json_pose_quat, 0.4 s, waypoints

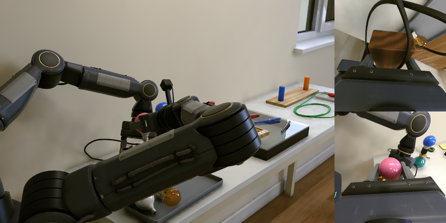R 503 20 269, 16 90 -41, 98 -18 0, 58. L 524 75 123, -44 -27 -86, 52 -85 0, 80. Camera -278 -789 696, 70 64 -33, 68 -73 2
{"right": {"position": [0.503, 0.020, 0.269], "rotation": [0.349, -0.643, -0.537, -0.419], "gripper": 0.058}, "left": {"position": [0.524, 0.075, 0.123], "rotation": [0.072, 0.928, 0.260, -0.257], "gripper": 0.080}}

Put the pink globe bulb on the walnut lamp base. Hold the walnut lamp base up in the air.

{"right": {"position": [0.469, 0.021, 0.266], "rotation": [0.367, -0.628, -0.526, -0.440], "gripper": 0.056}, "left": {"position": [0.527, 0.051, 0.126], "rotation": [0.088, 0.912, 0.310, -0.252], "gripper": 0.070}}
